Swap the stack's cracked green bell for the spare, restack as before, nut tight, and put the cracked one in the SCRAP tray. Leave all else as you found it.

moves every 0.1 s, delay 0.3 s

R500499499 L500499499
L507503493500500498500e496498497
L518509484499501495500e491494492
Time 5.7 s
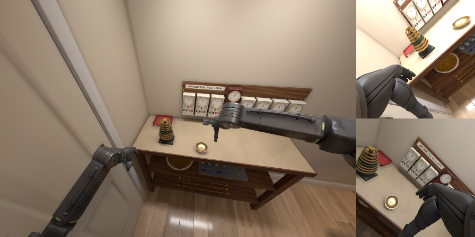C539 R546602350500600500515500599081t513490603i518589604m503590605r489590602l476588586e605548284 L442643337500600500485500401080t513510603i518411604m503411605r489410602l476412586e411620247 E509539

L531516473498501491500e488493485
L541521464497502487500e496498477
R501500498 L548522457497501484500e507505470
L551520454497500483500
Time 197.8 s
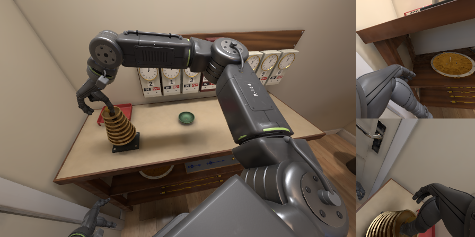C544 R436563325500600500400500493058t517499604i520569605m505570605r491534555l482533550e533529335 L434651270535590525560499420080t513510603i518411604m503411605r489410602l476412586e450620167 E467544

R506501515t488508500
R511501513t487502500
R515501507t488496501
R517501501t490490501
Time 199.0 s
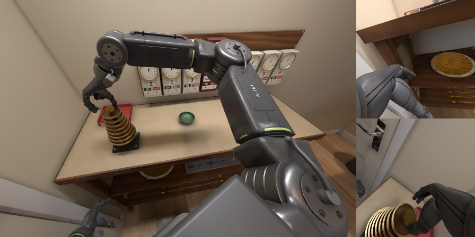C544 R440564327500600500400500493053t505504604i520569605m505570605r491534555l482533550e536530336 L434651269535590525560499420080t513510603i518411604m503411605r489410602l476412586e450620166 E467544

R487500505t503510500
R489500510t499513500
R494500513t495515500
R500500516t491513500
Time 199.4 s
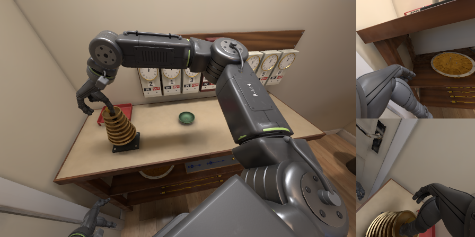C544 R436564325500600500400500493059t517498604i520569605m505570605r491534555l482533550e533529335 L434651270535590525560499420080t513510603i518411604m503411605r489410602l476412586e450620167 E467544

R506500515t488513500
R510500514t482509500
R514501509t483500501
R517501502t485493501
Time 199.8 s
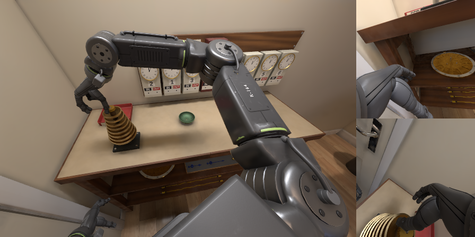C544 R434564328500600499400500493049t528508603i520569605m505570605r491534555l482533550e531530336 L434651270535590525560499420080t513510603i518411604m503411605r489410602l476412586e450620168 E467544

R516501495t490488501
R513500490t496485501
R509500491t501485501
Rt505487501
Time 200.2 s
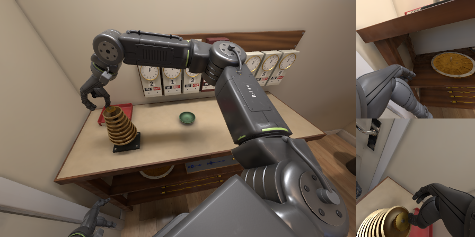C544 R437564331500600500400500493033t509524603i520569605m505570605r491534555l482533550e534531336 L434651270535590525560499420080t513510603i518411604m503411605r489410602l476412586e451620167 E467544

R502499496t509492501
Rt508496501
Rt506501501
Rt504504500
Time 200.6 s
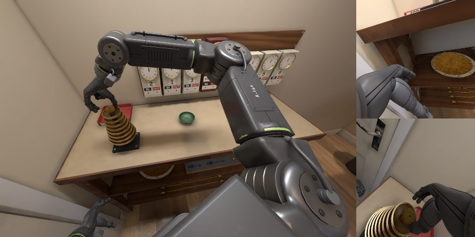C544 R440564328500600500400500493050t504507604i520569605m505570605r491534555l482533550e537531336 L434651269535590525560499420080t513510603i518411604m503411605r489410602l476412586e450620167 E467544

Rt502506500
R499500494t502506500
R497500490t501507500e496494498
R493499488t502507500
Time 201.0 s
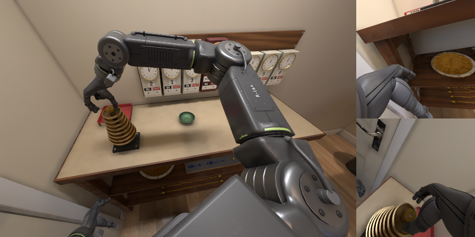C544 R440564328500600500400500493053t512504604i520569605m505570605r491534555l482533550e537531336 L434651269535590525560499420080t513510603i518411604m503411605r489410602l476412586e450620167 E467544

R489499489t503509500
R486499494t503511500
R484500499t502513500
R485500505t499515500
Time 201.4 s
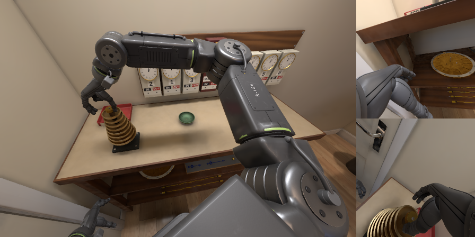C544 R439564326500600500400500493054t511502604i520569605m505570605r491534555l482533550e536530336 L434651269535590525560499420080t513510603i518411604m503411605r489410602l476412586e450620167 E467544

R489500511t495515500
R495500514t492510499
R501500516t490505499
R508500513t492499500
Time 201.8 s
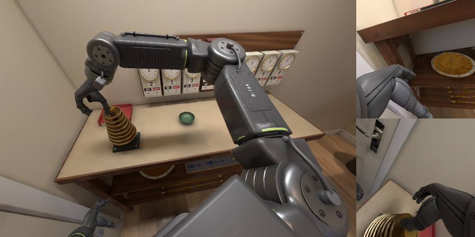C544 R435564326500600500400500493047t521510604i520569605m505570605r491534555l482533550e532529336 L434651270535590525560499420080t513510603i518411604m503411605r489410602l476412586e450620168 E467544

R513500510t494495501
R515500504t496492501
R516500499t499490501
R514500493t501488501
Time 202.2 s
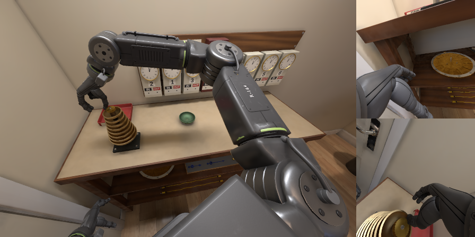C544 R435564330500600500400500493036t511521603i520569605m505570605r491534555l482533550e531530335 L434651270535590525560499420080t513510603i518411604m503411605r489410602l476412586e450620167 E467544

R512500489t504487501
R506500486t506489500
R500499484t509493500
R494499485t508498500
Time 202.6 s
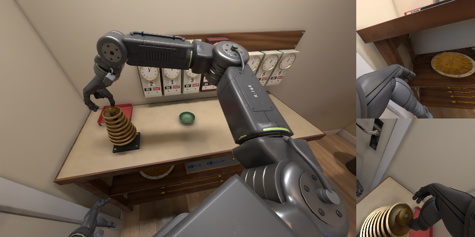C544 R439564330500600500400500493044t505513604i520569605m505570605r491534555l482533550e535531336 L434651269535590525560499420080t513510603i518411604m503411605r489410602l476412586e450620167 E467544

R489499489t507502500
R487500494t505505500e487496497
R485500499t502507500
R487500505t499508500
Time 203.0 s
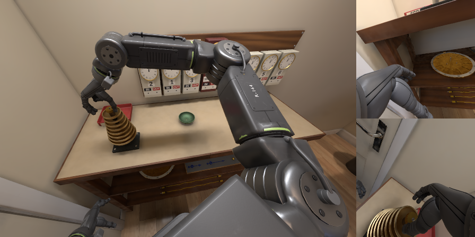C544 R439564326500600500400500493056t512501604i520569605m505570605r491534555l482533550e536530336 L434651269535590525560499420080t513510603i518411604m503411605r489410602l476412586e450620167 E467544

R490499510t496510500
R495500514t493510500
R500500516t490510500
R506500516t486508501
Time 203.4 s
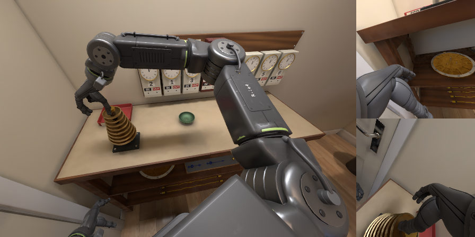C544 R435564326500600500400500493054t521503604i520569605m505570605r491534555l482533550e532529336 L434651270535590525560499420080t513510603i518411604m503411605r489410602l476412586e450620167 E467544

R511500514t484502501
R516501508t485495500
R518501501t489490500
R516500494t494487500
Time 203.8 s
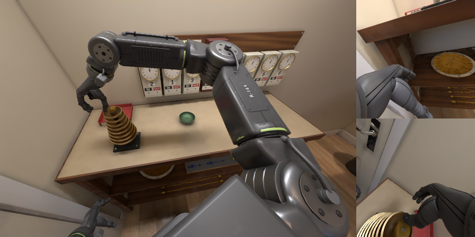C544 R435564330500600500400500493037t519520604i520569605m505570605r491534555l482533550e531530336 L434651270535590525560499420080t513510603i518411604m503411605r489410602l476412586e451620168 E467544

R512500489t500488501
R505499486t503491501
R500500485t506494501
Rt507498500
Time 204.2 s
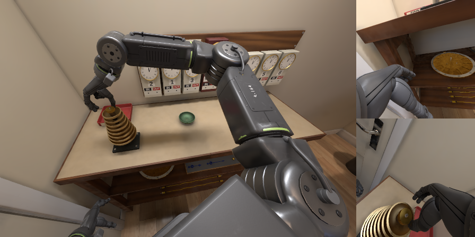C544 R439564330500600500400500493045t504512604i520569605m505570605r491534555l482533550e535531336 L434651269535590525560499420080t513510603i518411604m503411605r489410602l476412586e450620167 E467544

R499499493t509502500
Rt508505500
Rt507507501
Rt504508500
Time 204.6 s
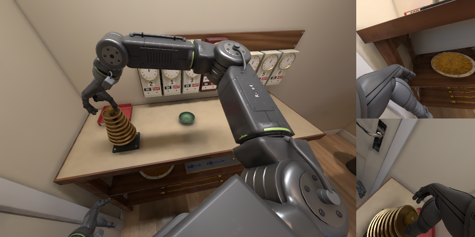C544 R439565326500600500400500493056t508501604i520569605m505570605r491534555l482533550e536530336 L434651269535590525560499420080t513510603i518411604m503411605r489410602l476412586e450620167 E467544

Rt502508500
R499500499t501509500
R497500498t501509500
R495500497t500510500
R493500496t500511500e493496498
R491500497t499512500
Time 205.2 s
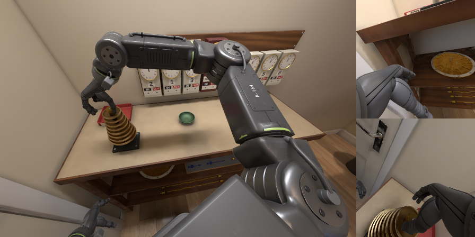C544 R439564326500600500400500493053t515504604i520569605m505570605r491534555l482533550e536530336 L434651269535590525560499420080t513510603i518411604m503411605r489410602l476412586e450620167 E467544

R490499498t500515500
R490500499t499517500
R489500501t498519500
R491500503t495518499
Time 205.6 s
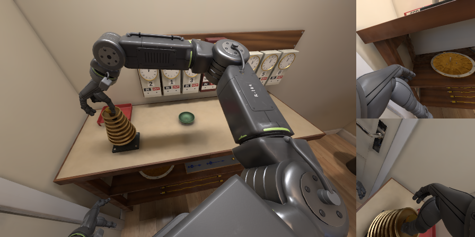C544 R438565325500600500400500493055t514502604i520569605m505570605r491534555l482533550e534530336 L434651270535590525560499420080t513510603i518411604m503411605r489410602l476412586e449620167 E467544

R492500506t493520499
R493500508t490519498
R494500509t489517498
R495500510t487517498
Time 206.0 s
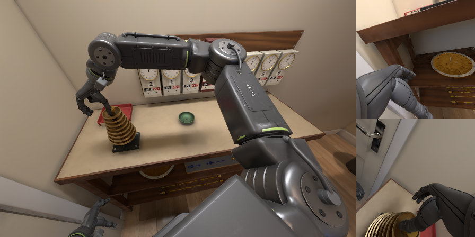C544 R436564326500600500400500493052t520505605i520569605m505570605r491534555l482533550e532529336 L434651270535590525560499420080t513510603i518411604m503411605r489410602l476412586e449620168 E467544

R500500500500500500500
Rt483517498
Rt482515497
Rt487503498
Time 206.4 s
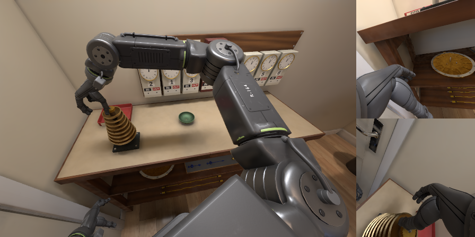C544 R434565327500600499400500494050t524507605i520569605m505570605r491534555l482533550e530530336 L434651270535590525560499420080t513510603i518411604m503411605r489410602l476412586e449620168 E467544

Rt498492501
Rt505486502
R498499499t507483503
R490498503t509481502
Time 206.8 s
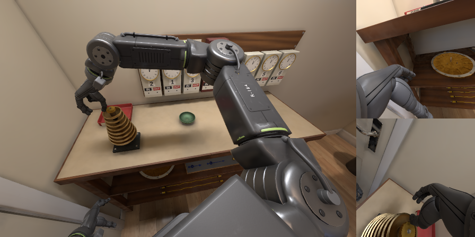C544 R435565326500600499400500494032t506525602i520569605m505570605r491534555l482533550e532530335 L434651269535590525560499420080t513510603i518411604m503411605r489410602l476412586e450620167 E467544

R486497505t509481501
Rt508483500
R495498504t505488500
R501499510
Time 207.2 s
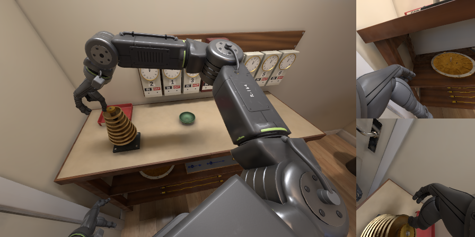C544 R434564326500600499400500493040t509517604i520569605m505570605r491534555l482533550e531530335 L434651269535590525560499420080t513510603i518411604m503411605r489410602l476412586e451620167 E467544

R507499516t500495500
R514499519t497496499
R521500517t494496499
R526501513t492493499
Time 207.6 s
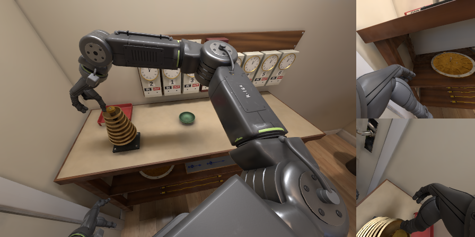C544 R431564328500600499400500493053t518504605i520569605m505570605r491534555l482533550e528530335 L434651269535590525560499420080t513510603i518411604m503411605r489410602l476412586e451620167 E467544

R528500504t494493499e524501504
R526499496t497500500e524497502
R522499488t499505501
R519500483t500506501
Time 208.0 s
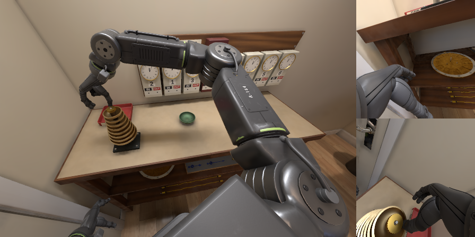C544 R436564333500600499400500494052t515505604i520569605m505570605r491534555l482533550e532532336 L434651269535590525560499420080t513510603i518411604m503411605r489410602l476412586e451620167 E467544

R515501481500492500500
R510501486500472500500
R505500492501460500500
R502499497500466500500
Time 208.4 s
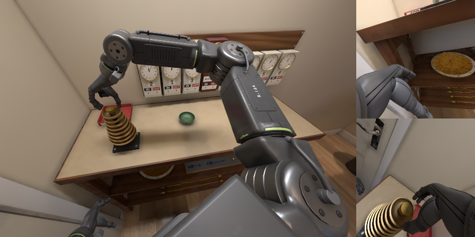C544 R443564331500600500400500494050t512507605i520569605m505570605r491534555l482533550e539531337 L434651270535590525560499420080t513510603i518411604m503411605r489410602l476412586e450620167 E467544

R500499498500480501500
hold
R501499498
hold
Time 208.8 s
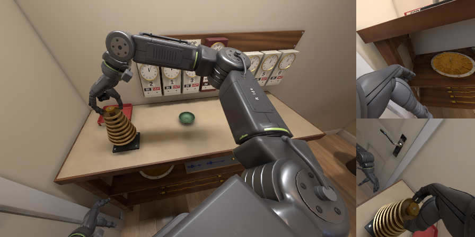C544 R445564328500600500407500463048t512509605i520569605m505570605r491534555l482533550e538535338 L434651269535590525560499420080t513510603i518411604m503411605r489410602l476412586e450620167 E467544

hold
R500500501500501499500t500503500i500495500m500495500
R499501502500502499500t500509500i500490500m500490500
Rt500511500i500488500m500488500
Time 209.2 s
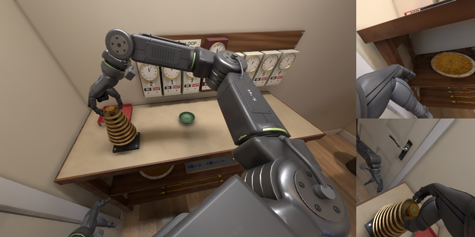C544 R445564328499600500410499456048t512509605i520569605m505570605r491534555l482533550e537536338 L434651269535590525560499420080t513510603i518411604m503411605r489410602l476412586e450620167 E467544

Rt500511500i500487500m500487500
Rt500511500i500487500m500487500
Rt500511500i500499500m500499500
Rt501507498i499496498m500496497
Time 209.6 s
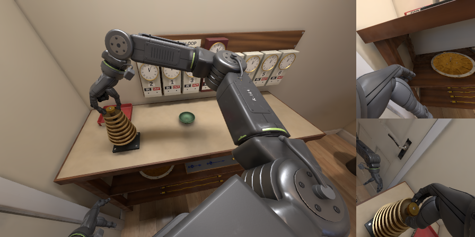C544 R445564328500600500410500457029t512517605i520559606m505559606r491534555l482533550e537536338 L434651269535590525560499420080t513510603i518411604m503411605r489410602l476412586e450620167 E467544

Rt503520493i497490496m499490495r500500498l500500498
Rt504528487i497483494m499484492
Rt504529488i497482494m499483493r500500498
Rt504525490i498484494m500486494r500500498l501500498
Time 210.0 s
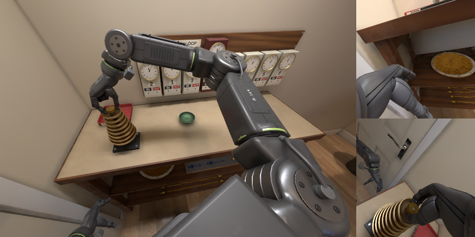C544 R444564329500600500409500457022t512522605i521556606m506556606r491534555l482533550e537536338 L434651269535590525560499420080t513510603i518411604m503411605r489410602l476412586e450620167 E467544

Rt503522492i498486495m500489495r500500498
Rt504523491i497485495m500488495r500500498l501501498
R502499498500501500500t504527489i497484494m499487494r500500498l500500498
R502499499500508500500t505530487i497483494m499485493r500500498l500500498
R502499499500516500500t505531486i497482493r500500498l500500498e508489498
R501498499500523500500r500501498
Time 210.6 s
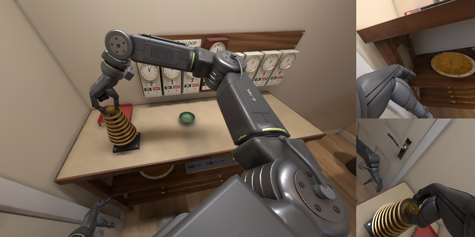C544 R445564328500600500409500458020t512522604i520555605m505554605r492534551l483533546e537536338 L434651269535590525560499420080t513510603i518411604m503411605r489410602l476412586e450620167 E467544

R501499499500526500500t506527489i497483494m501487494r500501498l500501499
R501499499500527500500t508529488i497482494m501486494
R501498499500528500500t510530487i497482493m500485493r500501499l500501499
R501498499500529500500
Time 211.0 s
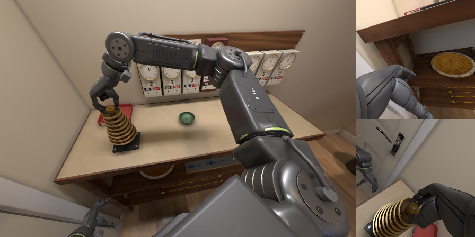C544 R445564328501600500404501474018t509523604i521555605m504554605r492534549l482533544e539534337 L434651269535590525560499420080t513510603i518411604m503411605r489410602l476412586e450620167 E467544

R501499500501529500500m500483492l500501499
R501499500501529501500t511531486r500501499e500480493
R501499500501529500500
R501499499500529500500
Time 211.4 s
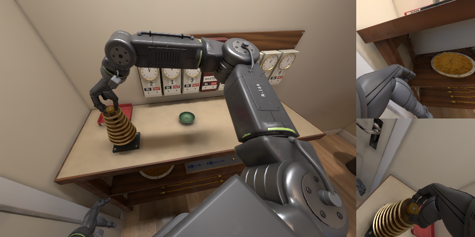C544 R445564328501600500400501504018t508523604i522553605m504555605r492535548l482534543e541529336 L434651270535590525560499420080t513510603i518411604m503411605r489410602l476412586e450620167 E467544

R501499499500529500500
R501498499500528500500t513531486
R501498499500529500500
R501499499500529500500e486483490
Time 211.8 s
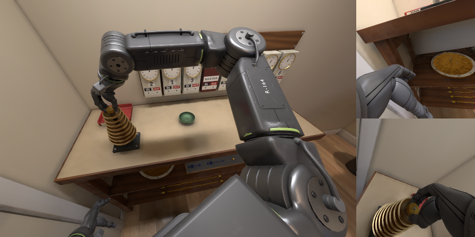C544 R445565328501600500406501535018t508523604i522553605m507555605r492536547l482535542e541524334 L434651270535590525560499420080t513510603i518411604m503411605r489410602l476412586e450620167 E467544

R501498499501528500500t515531485i495483493e486478487
R501498499501520500500
hold
R501499499500506500500t515532485e497492495
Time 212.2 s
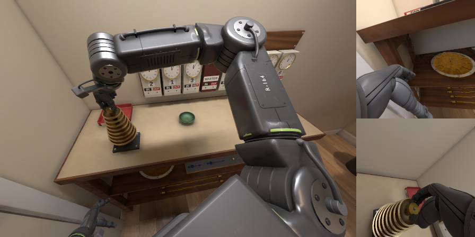C544 R445564328501600500421501562018t508523604i523553605m507555605r492536547l482535542e538519332 L434651269535590525560499420080t513510603i518411604m503411605r489410602l476412586e450620167 E467544

hold
hold
Rt516532485i494482493
hold
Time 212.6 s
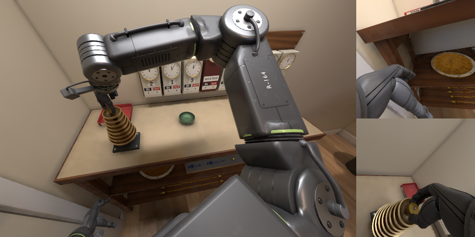C544 R445564328501600500430500572018t509523604i523553605m507555605r492536547l482535542e535514329 L434651269535590525560499420080t513510603i518411604m503411605r489410602l476412586e450620167 E467544

hold
hold
Rt508527489i499485494m498487494
R501499499500500500500t503511497i500494498m499495498
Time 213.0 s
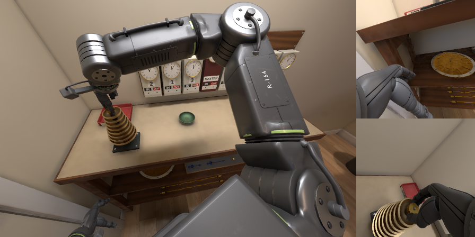C544 R445564328501600500431501572020t514522604i519555606m507555605r492536547l482535542e535513328 L434651269535590525560499420080t513510603i518411604m503411605r489410602l476412586e450620167 E467544

Rt499500500i501500500m501501500
Rt499499500i499501500m501502500
Rt500498500i499502500m501502500
R501499499t501498500i499502500m500502500
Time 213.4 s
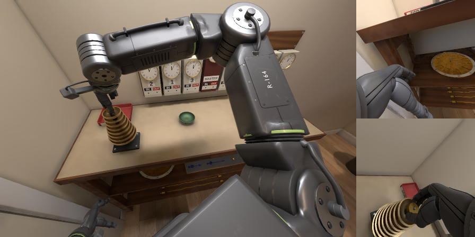C544 R445564328501600500430501572021t515522604i520555605m505555605r492536547l482535542e535513328 L434651269535590525560499420080t513510603i518411604m503411605r489410602l476412586e450620167 E467544

Rt501496500i499504500m500504500r500500501l500500501
R501499499500497500500t499492500i500509500m500509500r500499504l500499503e502498499
R501499499500483500500t498494500i501507500m499507500r500499503l501497503e510506505
R501499499500466500500r500498505l500499503
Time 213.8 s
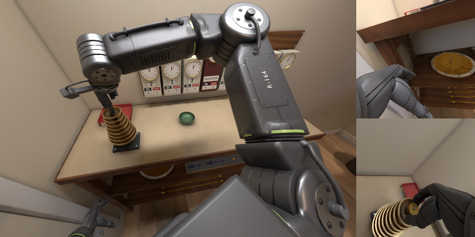C544 R445564328501600500431501572027t515519604i519558606m506558605r492536547l482535542e535514328 L434651270535590525560499420080t513510603i518411604m503411605r489410602l476412586e450620167 E467544

R501499499500453501500r500500503
R502500500500446501500r499501503l500500502
R501500500500443501500r500500502
R501499500500445501500t500501500e502533513
